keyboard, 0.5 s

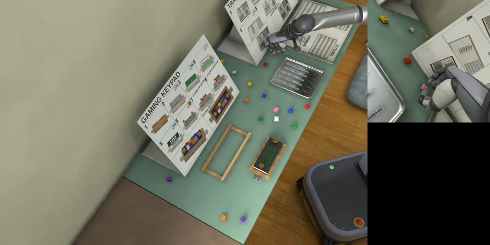R 254 1300 1126, 0 100 -1, -92 0 39, 7, tips 14 25 90, 15 53 91, 5 36 62, -8 34 55. Base. Camera 1312, -9 85 52, 99 10 0

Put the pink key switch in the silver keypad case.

> x7 thumb 0 5 0 index 0 -8 0
